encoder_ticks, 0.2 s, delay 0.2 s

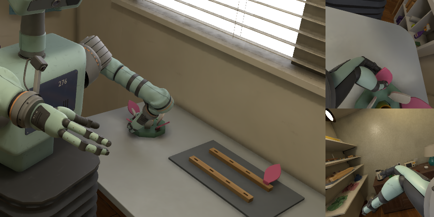R joints -2 107 37 136 70 -59 155, 441 -253 534, 67 64 -38, 73 -66 17, 81, tips 13 -10 103, 18 89 104, 3 90 105. L joints -44 52 19 116 107 -140 -13, -1 532 63, -67 56 -48, 7 70 71, 15, tips 12 -26 104, 18 -53 105, 3 -53 106. Torso joints 284. Base. Camera 852 -786 937, -43 78 -46, 85 52 9
2021,3270,2471,3597,2842,1378,3817,81,13,-10,103,18,89,104,3,90,105,1553,2642,2261,3366,3269,455,1899,15,12,-26,104,18,-53,105,3,-53,106,284,0,0,2048

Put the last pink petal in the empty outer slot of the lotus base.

2021,3271,2470,3598,2841,1379,3819,81,13,-10,103,18,89,104,3,90,105,1631,2778,2213,3430,3443,493,2078,21,12,-21,104,18,-58,105,3,-58,106,284,0,0,2048
